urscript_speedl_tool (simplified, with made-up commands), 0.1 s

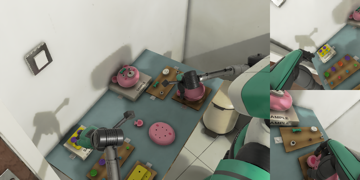R 144 1001 808, 0 100 0, -7 0 100, 31, tips 15 15 124, 14 79 126, 7 44 68, -10 40 59, -22 41 54. L -183 819 436, 0 100 0, 76 0 -65, 96, tips 15 12 123, 21 -106 124, 4 -106 125, -13 -107 122, -28 -104 102. Base. Camera 1044, -5 77 64, 100 7 0

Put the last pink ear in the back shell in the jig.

right: speedl(in_tool([0.020, -0.010, -0.108, 0.00, 0.00, 0.00]), a=5)
right: rq_move(168)
right: set_thumb([0.000, 0.000, 0.000])
right: set_index([0.000, 0.000, 0.000])
right: set_middle([0.000, -0.006, 0.026])
right: set_ring([0.000, 0.000, 0.000])
right: set_little([0.000, 0.011, 0.023])
left: speedl(in_tool([0.000, 0.000, 0.000, 0.00, 0.00, 0.00]), a=5)
left: rq_move(0)
left: set_thumb([0.000, 0.000, 0.000])
left: set_index([0.000, 0.000, 0.000])
left: set_middle([0.000, 0.000, 0.000])
left: set_ring([0.000, 0.000, 0.000])
left: set_little([0.000, 0.000, 0.000])
set_base([0.000, 0.000, 0.00])
